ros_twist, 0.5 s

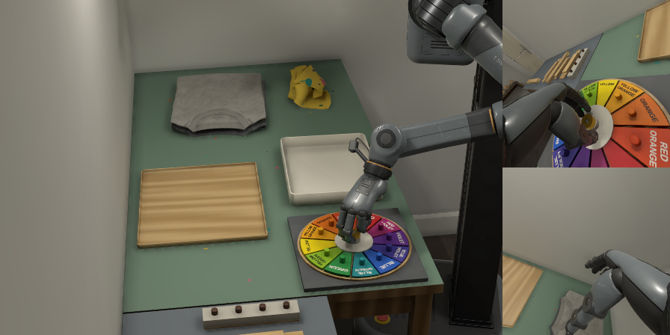R 588 91 488, 0 0 -100, 100 0 0, 96, tips 17 -13 122, 29 106 123, 6 107 125, -18 107 121. L 218 485 53, 0 0 -100, -45 -89 0, 37, tips 17 -20 124, 26 -74 125, 6 -73 125, -13 -40 65. Base. Camera 130 2055 1189, 17 -83 -52, -98 -18 -3

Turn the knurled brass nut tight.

right_twist: {linear: {x: 0.000, y: 0.000, z: 0.000}, angular: {x: 0.00, y: 0.00, z: 0.00}}
right_gripper: {position: 0.096}
right_thumb: {thumb_x: 0.000, thumb_y: 0.000, thumb_z: 0.000}
right_index: {index_x: 0.000, index_y: 0.000, index_z: 0.000}
right_middle: {middle_x: 0.000, middle_y: 0.000, middle_z: 0.000}
right_ring: {ring_x: 0.000, ring_y: 0.000, ring_z: 0.000}
left_twist: {linear: {x: 0.003, y: 0.006, z: 0.001}, angular: {x: 0.01, y: 0.00, z: 1.34}}
left_gripper: {position: 0.037}
left_thumb: {thumb_x: 0.000, thumb_y: 0.000, thumb_z: 0.000}
left_index: {index_x: 0.000, index_y: 0.000, index_z: 0.000}
left_middle: {middle_x: 0.000, middle_y: 0.000, middle_z: 0.000}
left_ring: {ring_x: 0.000, ring_y: 0.000, ring_z: 0.000}
cmd_vel: {linear: {x: 0.000, y: 0.000}, angular: {z: 0.000}}
